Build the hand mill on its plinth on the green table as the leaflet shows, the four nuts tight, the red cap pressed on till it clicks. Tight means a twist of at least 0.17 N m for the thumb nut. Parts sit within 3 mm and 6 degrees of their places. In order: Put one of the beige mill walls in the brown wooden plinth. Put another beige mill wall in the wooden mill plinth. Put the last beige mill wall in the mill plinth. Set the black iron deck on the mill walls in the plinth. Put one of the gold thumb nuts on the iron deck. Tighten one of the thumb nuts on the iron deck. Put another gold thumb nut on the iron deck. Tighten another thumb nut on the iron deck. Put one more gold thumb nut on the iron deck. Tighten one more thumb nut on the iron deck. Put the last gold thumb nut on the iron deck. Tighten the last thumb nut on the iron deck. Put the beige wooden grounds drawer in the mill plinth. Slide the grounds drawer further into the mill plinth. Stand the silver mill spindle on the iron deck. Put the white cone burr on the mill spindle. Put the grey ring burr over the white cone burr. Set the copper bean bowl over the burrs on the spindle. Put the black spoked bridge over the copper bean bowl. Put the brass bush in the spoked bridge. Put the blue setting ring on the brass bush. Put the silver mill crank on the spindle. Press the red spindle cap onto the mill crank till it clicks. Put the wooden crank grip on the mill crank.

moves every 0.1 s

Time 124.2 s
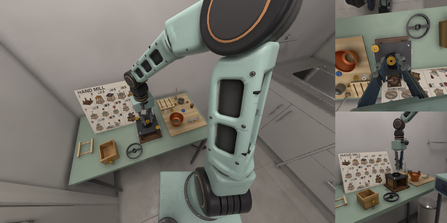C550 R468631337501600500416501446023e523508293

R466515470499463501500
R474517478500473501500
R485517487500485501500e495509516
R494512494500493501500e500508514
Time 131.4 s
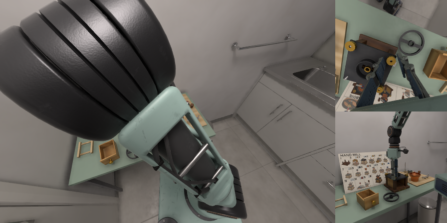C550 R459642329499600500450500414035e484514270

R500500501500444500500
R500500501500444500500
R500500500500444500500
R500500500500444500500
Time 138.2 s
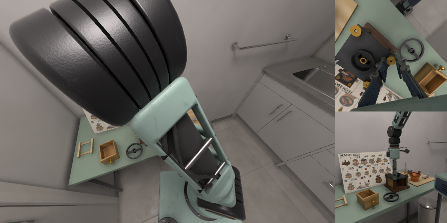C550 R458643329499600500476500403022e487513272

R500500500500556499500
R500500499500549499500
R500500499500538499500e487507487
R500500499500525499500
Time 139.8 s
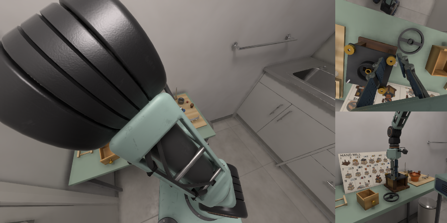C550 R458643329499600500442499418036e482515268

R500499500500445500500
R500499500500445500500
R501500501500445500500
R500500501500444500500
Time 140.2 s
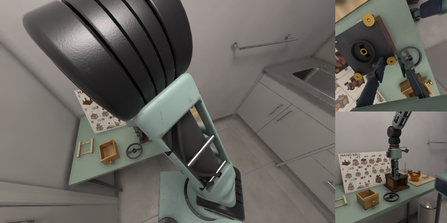C550 R459643329500600500522500402036e488512273

R500500501500444500500
R500500501500444500500
R500500500500444500500
R499500500499443500500
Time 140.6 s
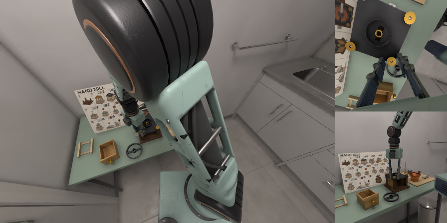C550 R459643329500600501581501442036e493511278

R499500500499444500500
R499500501500444500500
R500500500500444500500e507499507
R500500500500444500500
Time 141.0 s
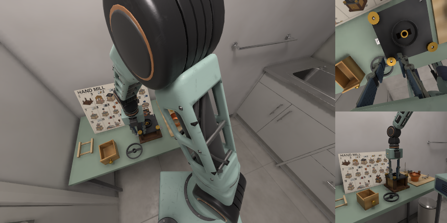C550 R458643329500600500595500532036e497510282

R499500500500444500500
R499500500500444500500
R500500500500444500500
R500500500500445500500
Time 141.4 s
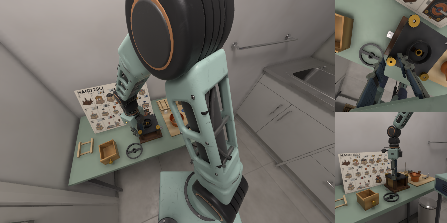C550 R458643329500600501539499592036e501510286

R500500499500444500500
R500500499499444500500
R500500499500445500500e506501507
R500500500500445500500
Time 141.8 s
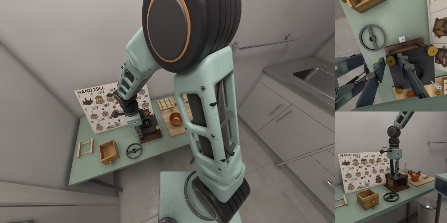C550 R458643329500600500458499591036e504510290

R500500499500444500500
R501500500500444500500
R501500500500444500500
R500500499500445500500
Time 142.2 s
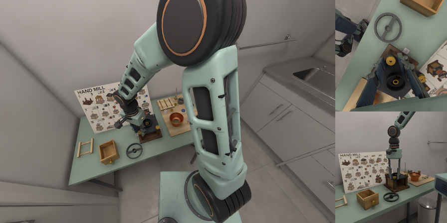C550 R458643329500600500404500529036e509511294

R500500500500444500500
R501500500500446500500
R501500500500455500500
R500501500500468500500e504502505
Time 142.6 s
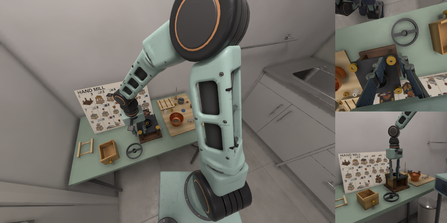C550 R459643329500600500407501464036e513512298

R500501500500483500500
R500500500500495500464
hold
hold
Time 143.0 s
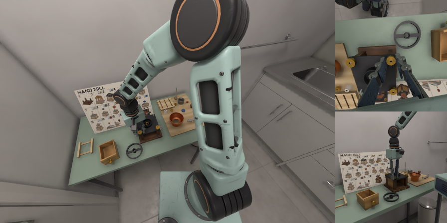C550 R459643329500600500413501450022e513512299

R500500500500500500500
hold
hold
R500500500500502500500
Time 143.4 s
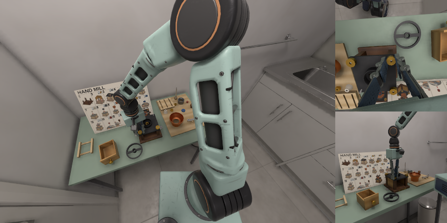C550 R459643329500600500413501450022e513512299

R500500500500512500500
R499500500500524500500
R499500500500538500500
R499500500500550500500
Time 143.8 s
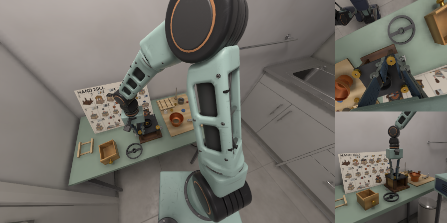C550 R459643329500600500400500492022e511512297

R499500500500556500500
R499500500500556500500
R499500500500556500500
R498500501500555500500
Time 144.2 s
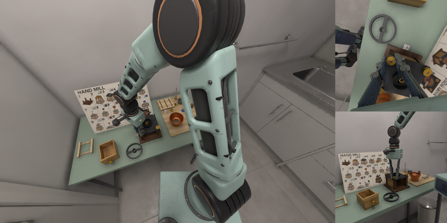C550 R458643329500600500427500569022e507511293

R498500501500556500500
R498500501500556500500
R498500501500556500500
R498500501500556500500
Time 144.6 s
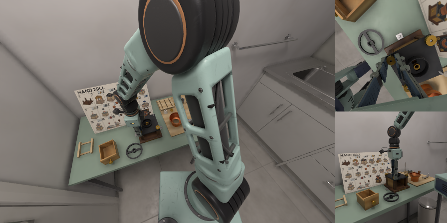C550 R458643329500600500502500600022e503510289

R498500501500557500500
R499500502500556500500
R499500502500556500500e489500489
R499500502500556500500
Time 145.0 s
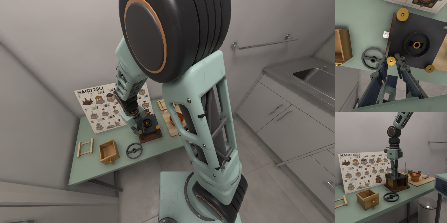C550 R458643329500600500576500565022e499510285

R499500502501556500500
R499500502501557500500
R500500502500556500500
R500500502500555500500
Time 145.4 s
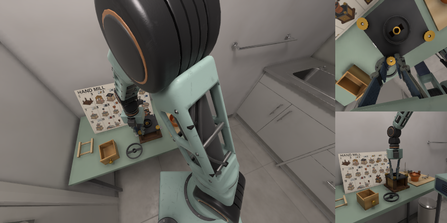C550 R458643329499600500599501487022e495511281

R500500501501556500500
R500500501501556499500
R500500501500556499500
R500500501500556500500
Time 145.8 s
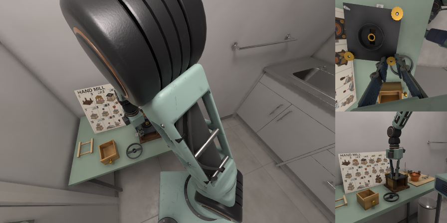C550 R458643329499600500564500423022e491511277

R500500501500556500500
R500500500500556500500e486504487
R500500500500556500500
R500500500500556499500
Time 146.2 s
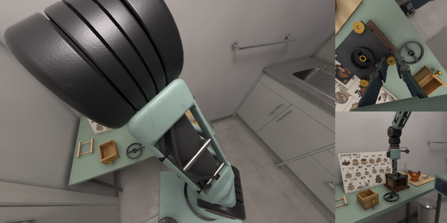C550 R458643329499600500476500403022e486513272

R500500500500555499500
R500500500500554500500
R500499500500545500500
R500499500500532500500e488507488
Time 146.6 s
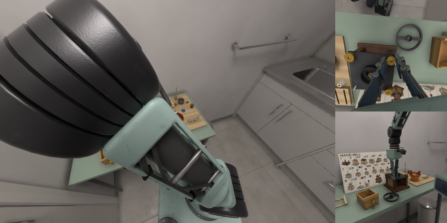C550 R458643329499600500418499443022e481515267

R500499500500517500500
hold
R500499500500501500500
hold
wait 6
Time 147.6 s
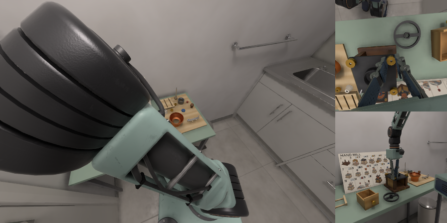C550 R458643329499600500413499451022e478517265

R500498500500500500514
hold
R500499499
hold
